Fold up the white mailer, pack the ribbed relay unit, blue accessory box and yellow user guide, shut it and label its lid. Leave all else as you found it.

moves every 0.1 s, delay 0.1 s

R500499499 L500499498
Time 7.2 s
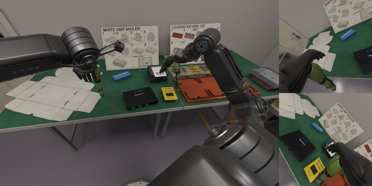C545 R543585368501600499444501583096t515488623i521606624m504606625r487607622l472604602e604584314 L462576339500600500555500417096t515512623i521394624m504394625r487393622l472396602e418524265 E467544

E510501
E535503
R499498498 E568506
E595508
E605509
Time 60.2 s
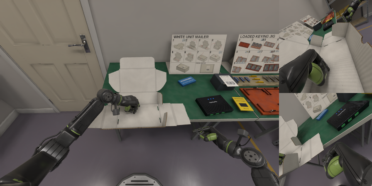C547 R579648316412537530543536583000t521544580i518547624m506544574r490540566l477539560e599617208 L500644346520598498410517459000t521456580i519462619m506456574r490460566l478462559e425615280 E500547

R491511533 Li497491504
R488499530500500500500
R491478520501498500500 Li497490504
R494460511503495501500
R487456507507491502500
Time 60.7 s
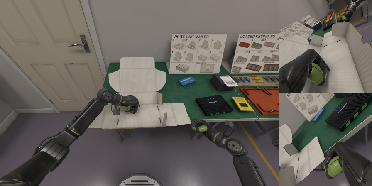C547 R575646330411535531543536583000t521544580i518547624m506544574r490540566l477539560e601620219 L500644346520598498410517459000t521456580i519462619m506456574r490460566l478462559e425615279 E500547

R476462508509487503500i499501500
R466472511511484503500
R459479514512483502500i499502501e491510529
R455488519512483502500 Li497491504
R455495523512485501500
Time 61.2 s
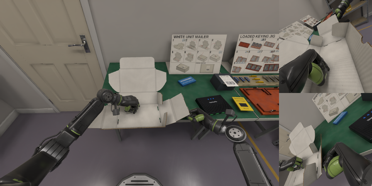C547 R559630335404526512518521596000t521544580i517547624m506544574r490540566l477539560e599624233 L499644346520598498410517459000t521456580i519462619m506456574r490460566l478462559e425615280 E500547

R458500523509488501500 Li498492504
R462503519506492500500i500501500
R467504511i499502501 Li498492504
R474503504 Li498492504
R485501500500500500500i499504501 Li498492504
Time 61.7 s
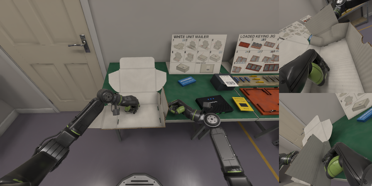C547 R539631343403524499501509600000t521544580i517546624m506544574r490540566l477539560e590627245 L500644346520598498410517459000t521456580i519463619m506456574r490460566l478462559e425615279 E500547

R494500500i499503501 Li498493504
hold
R498499500i499505502
Ri499503501
Li498492504
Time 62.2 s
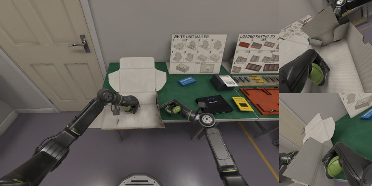C547 R536631343403524499501509600000t521544580i517547624m506544574r490540566l477539560e590627245 L500644346520598498410517459000t521456580i519463619m506456574r490460566l478462559e425615279 E500547

hold
Li498491504
hold
Li497490504
hold
Li497490505
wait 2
R522498492499501500500
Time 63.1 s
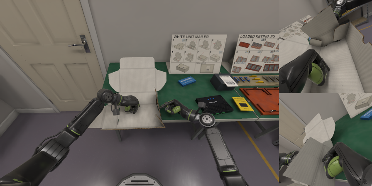C547 R537631343403524499501509600000t521544580i517547624m506544574r490540566l477539560e590627245 L500644346520598498410517459000t521456580i519463620m506456574r490460566l478462559e425615279 E500547

R545494485498502500500
R556488483495506500500i500502500 Li497490504
R554482484493510499500 Li497489504
R547478486494510497500i500498500 L498508498i497488504
R538475488496507494500 L496504498i497487505
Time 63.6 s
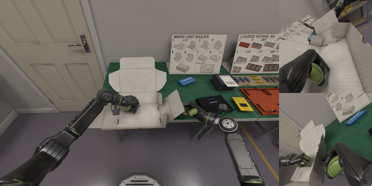C547 R561625337404526508512516598000t521544580i517550625m506544574r490540566l477539560e604621233 L499644346520598498410517459000t521456580i519462619m506456574r490460566l478462559e425615279 E500547

R521471493503500488500i500496499 L494497498
R505468497511492482500i500499500 L492490499500499500500i497489505
R495472500514486480500 L489487500499496498500i499496502
R490480502514484481500 L486488500498493497500
R487489504513481484500 L484493499496491495500i500502500
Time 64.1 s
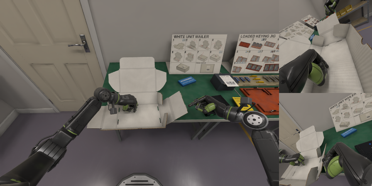C547 R568612334414550504505499600000t521544580i517548625m506544574r490540566l477539560e615612237 L495640345521598497412517455000t521456580i517449625m506456574r490460566l478462559e421614277 E500547

R485495505513479485500 L482495500495489493500i500502500
R484497506513479486500 L482497501495487493500i500503499
R484497506513480486500 L482497501494487493500i500502499
R484497506513479486500 L482497500494487493500
R483497506513479485500 L482497500495487493500
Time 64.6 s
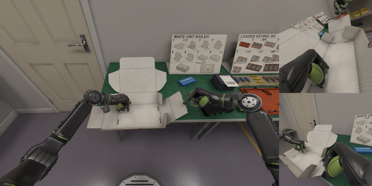C547 R561610337432573490464480591000t521544580i517548625m506544574r490540566l477539560e617608254 L487638346534594494427522435000t521456580i518454624m506456574r490460566l478462559e416616270 E500547

R483497505513480485500 L482497500495487493500i500498501
R483497505513480486500 L482497500495488493500
R483497505513479486500 L483497500495488493500
R483497504513479485500 L483498501494487493500
R483498504513479485500 L483497501494487493500
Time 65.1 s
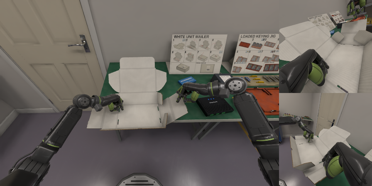C547 R553610340459591488426475563000t521544580i517548625m506544574r490540566l477539560e614603270 L478637346547588495448523418000t521456580i518453624m506456574r490460566l478462559e412617262 E500547

R481499504512480486500 L483497500495487493500e498505486
R473502503509484488500 L483497499495487494500e499505486
R463506502505489489500 L483497499495488494500
R453510502502494491500 L483497500495488493500
R446514503499498492500 L483498500494487493500
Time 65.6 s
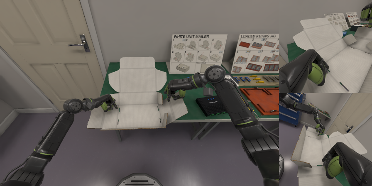C547 R539612342485599494407488534000t521544580i517548625m506544574r490540566l477539560e603601285 L469635347559581499472519406000t521456580i518452624m506456574r490460566l478462559e411619254 E500547

R444517502498499493500 L483497500494487493500
R448521501498500494500 L484497500495487493500
R464535501498500495500 L484497500495487493500
R480548500498500495500 L485497499495488493500
R491549499499500496500 L485496499495488494500
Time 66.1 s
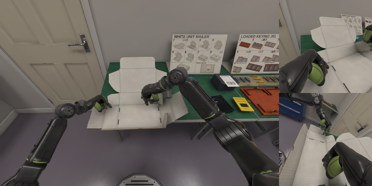C547 R515627343497599490405501533000t521544580i517548625m506544574r490540566l477539560e587605292 L461634348569572507498511401000t521456580i518452624m506456574r490460566l478462559e411621247 E500547

R495542499500500498500 L486497500495487494500
R498534499500500499500 L485497500494487493500
R500526499 L486497500495488493500
R501514499 L492498499497493496500
hold
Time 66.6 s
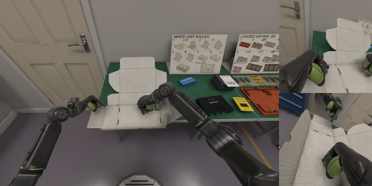C547 R512645344500599489405504532000t521544580i518544623m506544574r490540566l477539560e584609289 L453633348575564517521501402000t521456580i518452624m506456574r490460566l478462559e412622243 E500547

Ri499504501 L501499500
Ri499505502
Ri499504501
Ri499507502
L502499500
Ri498509503
